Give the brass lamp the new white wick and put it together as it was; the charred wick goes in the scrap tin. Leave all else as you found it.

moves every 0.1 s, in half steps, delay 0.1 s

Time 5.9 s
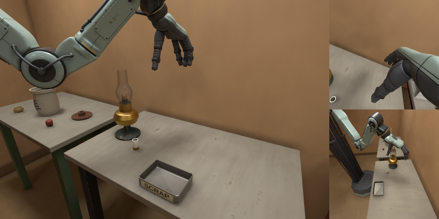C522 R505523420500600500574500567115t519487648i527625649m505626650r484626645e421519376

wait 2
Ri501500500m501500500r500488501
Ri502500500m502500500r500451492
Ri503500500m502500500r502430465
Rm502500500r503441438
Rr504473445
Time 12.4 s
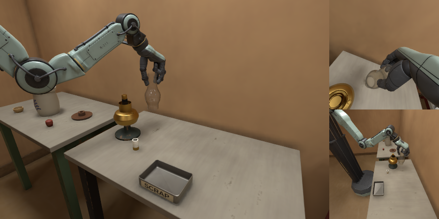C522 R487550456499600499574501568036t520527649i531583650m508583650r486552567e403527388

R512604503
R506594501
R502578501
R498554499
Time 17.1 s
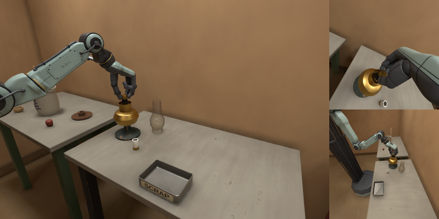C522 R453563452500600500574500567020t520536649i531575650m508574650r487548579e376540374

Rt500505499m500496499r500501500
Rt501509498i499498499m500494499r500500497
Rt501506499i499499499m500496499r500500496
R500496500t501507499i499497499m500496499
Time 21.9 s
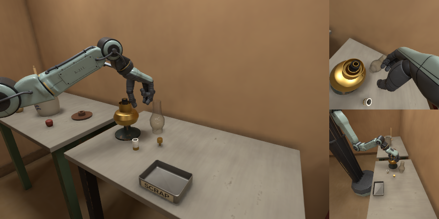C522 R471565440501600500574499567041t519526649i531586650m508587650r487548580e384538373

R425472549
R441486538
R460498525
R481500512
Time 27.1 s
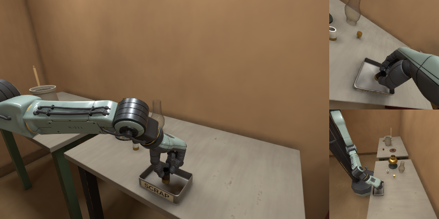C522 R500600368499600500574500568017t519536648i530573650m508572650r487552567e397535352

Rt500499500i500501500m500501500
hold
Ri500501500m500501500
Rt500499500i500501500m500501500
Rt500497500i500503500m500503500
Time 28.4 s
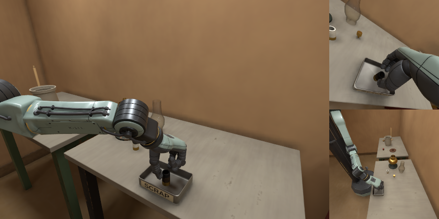C522 R501598368500600500574500567038t519527649i531585650m508585649r487549579e396536353

R473464542
R458476566
R449490581
R446498586
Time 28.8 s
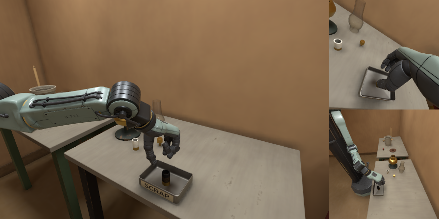C522 R495591377500600500574500567040t519527649i531586650m508586650r487548580e390538355

R446504586
R447506585
R447510585
R447512585
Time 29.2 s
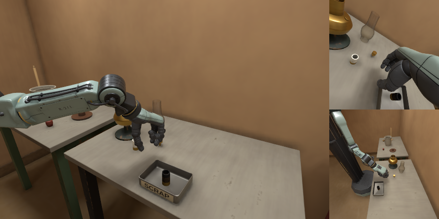C522 R483591396500600500574500567040t519527649i531586650m508586650r487548580e379541360

R449512581
R452512576
R462512559
R475508539
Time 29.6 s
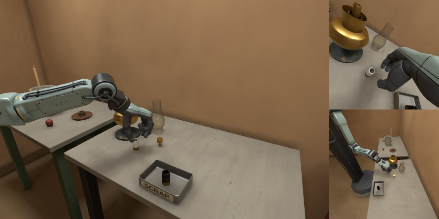C522 R471594414500600499574500567040t519527649i531586650m508586650r487548580e371542361

R487504518
R496500507
hold
hold
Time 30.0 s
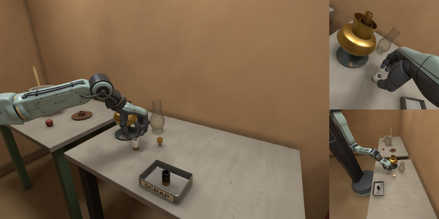C522 R468595419500600500574500567040t519527649i531586650m508586650r487548580e370542362

hold
R500518500t501504500i500497500m500496500
R501536503t501505500i500496500m500495500
R499538502t500505500i500496500m500495500
R500530500t500504500i500496500m500495500
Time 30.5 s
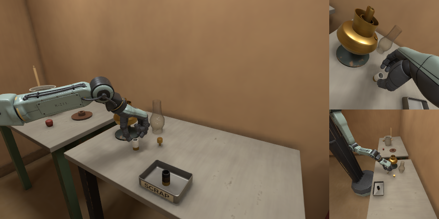C522 R468599420500600500574500568035t519529649i531584650m508583650r487548580e370542362

R500518500t500504500i500496500m500495500
Ri500496500m500495500
Rt500504500i500496500m500495500
Rt500504500i500496500m500495500
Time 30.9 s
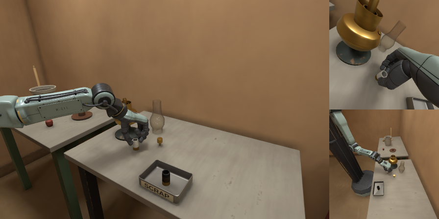C522 R468603420500600500574500568024t520534649i531579650m508577650r487548580e370542362

Rt500499500i500495500m500499500
Ri500495500
Ri500495500
Ri500495500
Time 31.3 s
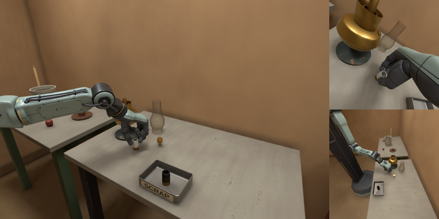C522 R468603420500600500574500568021t520534649i531573650m508575650r487548580e370542362

Rt500505499i500500499m500498499
Rt501510498i499499499m500496498r500500497
Rt501508498i499500499m500497499r500500496
Ri499497499m500497499
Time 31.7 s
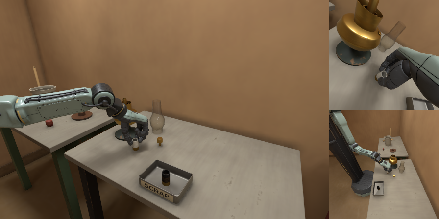C522 R468603420500600500574500568019t519535648i531572650m508574650r487548579e370542362

R500496500t501507499i499496499m500496499r500500497
R500478500t500508499i499495499r500500497
R498456503r500500497
R494432510m500496498r500501497
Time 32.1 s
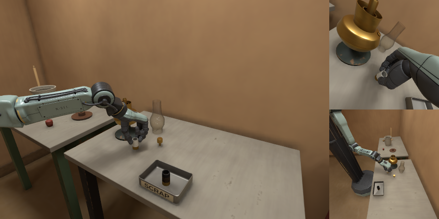C522 R468601420500600500574500568018t520536649i530572650m508574650r487549574e370542362

R492412518t501509498m500495498r500501497
R489402526
R485400533t501510497r500501497
R483402541t501512497i499495498m500494498
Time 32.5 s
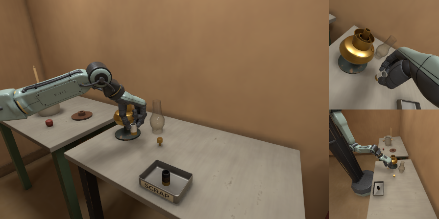C522 R466583423501600500574499567018t519536649i530572650m508573650r487549571e371542363

R482404547i499494498r500501498
R477412556r500502498
R474420566
R468438576
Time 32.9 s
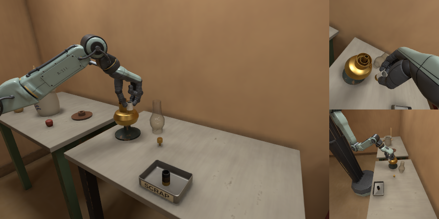C522 R462562433501600500574500567017t519536649i530572650m508573650r487551568e376541368

R466458579
R471480566
R480494546
R490500525t501510498i500495499m499495498
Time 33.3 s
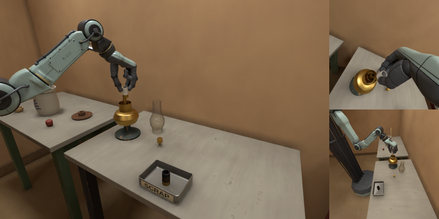C522 R455553449500600500574500567017t519536649i530572650m508573650r487552567e380539376

Rt501508498i500496499
Rm500496498
hold
hold
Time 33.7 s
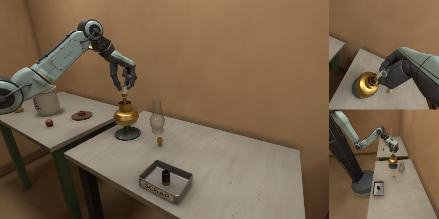C522 R454552452500600500574500567018t520536649i531572650m508573650r487552567e380538378

R498508499501500498500
R498516496
R498528496
R498536499
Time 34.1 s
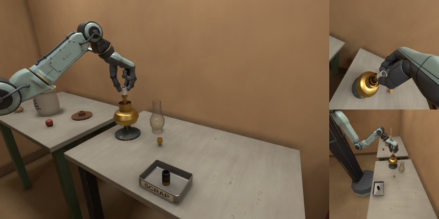C522 R453554452501600500574499568018t520536649i531572650m508574650r487552567e379539376

R498544499
R500546500
R500540500
R500530500
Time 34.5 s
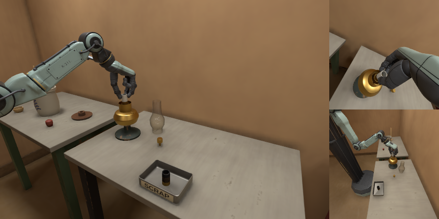C522 R453563452501600500574499568018t520536649i531572650m508574650r487552567e376540374

R500516500
hold
hold
R500498500t501506498i499498499m500497499
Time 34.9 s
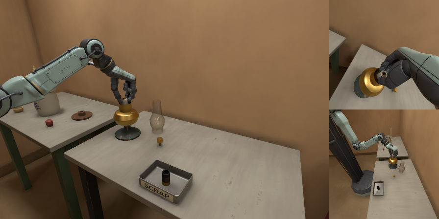C522 R453568452501600501574499567018t520536649i531572650m508573650r487552567e375540373

Rt500502500i500499500m500499500
Rt500499500i500501500m500501500
hold
Ri500501500m500501500
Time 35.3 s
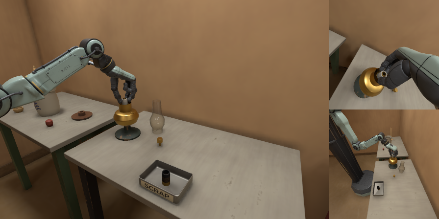C522 R453567452501600500574499567020t520534649i531573650m508575650r487552567e375540373

Rt500499500i500501500m500501500
Rt500497500i500503500m500503500
Rt500493500i500508500m500507500r500498504
Rt500495500i500509500r500497507
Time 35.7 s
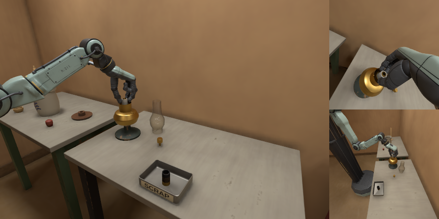C522 R453567452501600501574499567025t519532649i531575650m508577650r487552567e375540373

Rt500498500r500497508
R500496500t500502500i500501500m500501500r500499507
R500482500t500499500i500503500m500503500r500499505
R501468498t500497500i499504500m500504500r500500504
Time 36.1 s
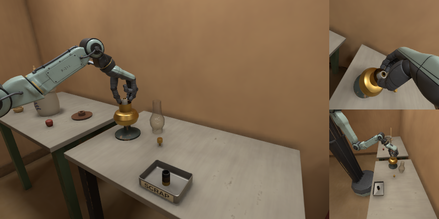C522 R453567452501600501574499567034t519529649i531582650m508582650r487549577e375540373

R507462495498500499500
R521468487t500499500i499500500m500501500
R545488470500500500500i500499500
R568510454
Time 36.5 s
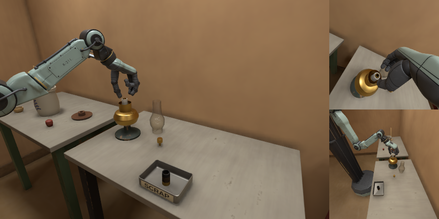C522 R457559450501600500574499568040t519527649i530585650m508586650r487549579e378539375

R582530446
R585542445
R581552447500500500500
R576560449
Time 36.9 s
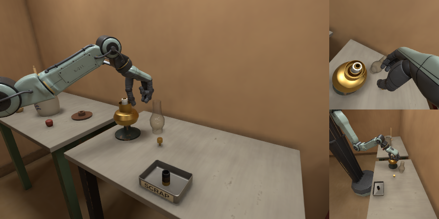C522 R475567438501600500574499568039t519527649i530585650m508586650r487549580e384538373

R569568452
R564574456
R555584465
R543588474500500500500
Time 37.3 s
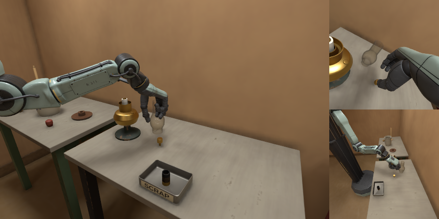C522 R490582428500600500574500568039t519527649i530585650m508585650r487549580e391536371

R523574483
R508552493
R501528498
hold
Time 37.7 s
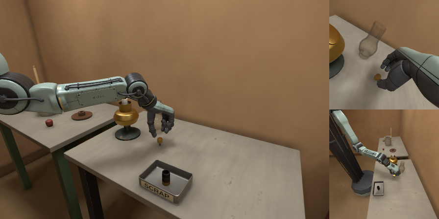C522 R494596425499600500574500568039t519527649i530585650m508585650r487549580e395535370

hold
hold
hold
R499520502t500504500i500496500m500496500
R497538501t500505500i500495500m500495500
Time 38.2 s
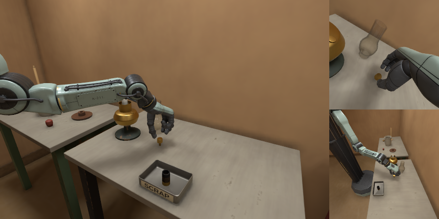C522 R494597425500600500574500568039t519527649i530585650m508585650r487549580e395535370

R497540501t500505500i500495500m500495500
R500532500t500505500i500495500m500495500
R500518500t500504500i500495500m500495500
Rt500504500i500494500m500495500
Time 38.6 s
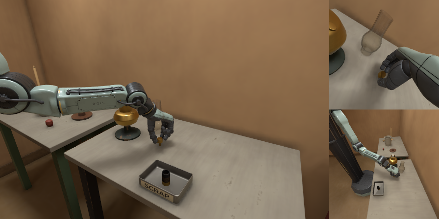C522 R494605425500600500574500568028t519533649i530579650m508580650r487549580e396535371

Rt500504500i500494500m500495500
Rt500505500i500494500m500495500
Rt500500499i500499500m500494500
Rt500504499i500497499m500499499
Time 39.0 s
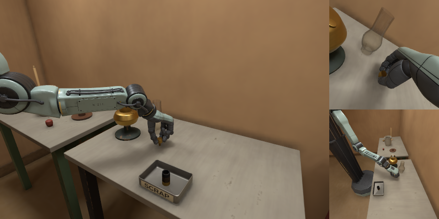C522 R494605425500600500574500568019t519536649i531573651m508574650r487549580e396535371

Rt501510497i499496498m500498498r500500498
Rt501512497i499495498m500498498r500500496
hold
Rm499496499r500500497
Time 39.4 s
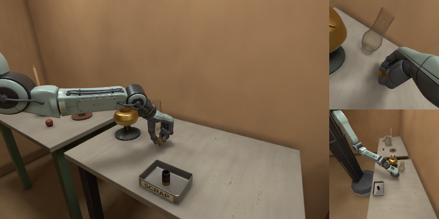C522 R494605425500600500574500568017t519537648i531573650m508573650r487549578e396535371

R500496500i499494498m499495498r500500497
R500480500r500500497
R496458502t501510498r500500497
R488434509r500501497
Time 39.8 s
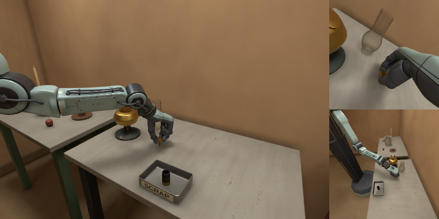C522 R494604425500600500574500568017t519537648i531573650m508573650r487549573e395535371

R477418517t501511497i499494498r500501497
R465414524t502513497i499493498m500495498r500501497
R455416530r500501497
R450418534
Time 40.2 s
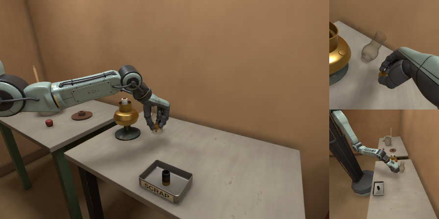C522 R489587428500600501574499568016t519537649i531573650m508573649r487550570e391537370

R448422535r500502499
R443426539
R439430541500500500500
R436436544
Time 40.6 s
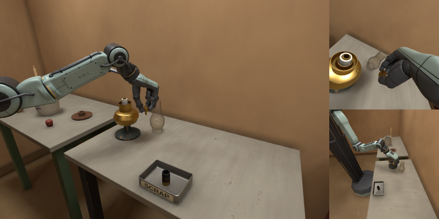C522 R478570436501600500574499568016t520538649i531573650m508573649r487552568e386538372

R432442546
R430452550
R431466548
R446484538
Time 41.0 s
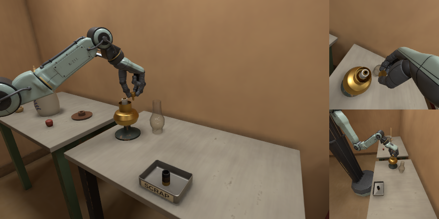C522 R463557446501600501574499567016t520538649i531573650m508573649r487552568e382539375

R462496526
R481500512
R495500504
hold
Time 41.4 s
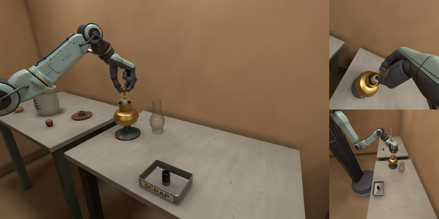C522 R454555452501600500574499567016t520538649i531573650m508573649r487552568e379539376

hold
hold
R498508499503500502500
R498516496504500505500
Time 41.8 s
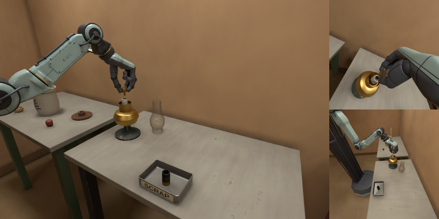C522 R454555452501600500574499568016t520538649i531573650m508573649r487552568e379539376

R498526496
R500530500
R500528500
R500522500501500498500
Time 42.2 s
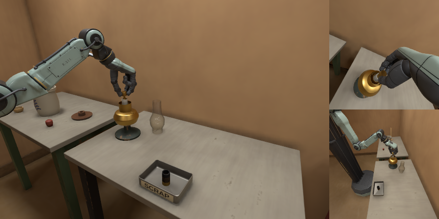C522 R453560452498600502574500568016t520538649i531573650m508573649r487552568e377540374

R498512499
hold
hold
hold
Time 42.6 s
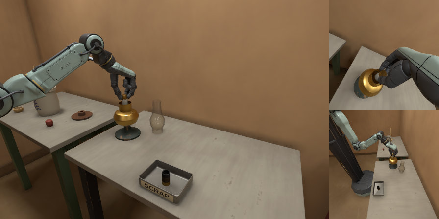C522 R453563451499600503574499568016t520538649i531573650m508573649r487552568e376540373

Rt500509497i499494498m500496498
R500498500t500503499i500498499m500499499
Rt500499500i500501500m500501500
hold
Ri500501500m500501500
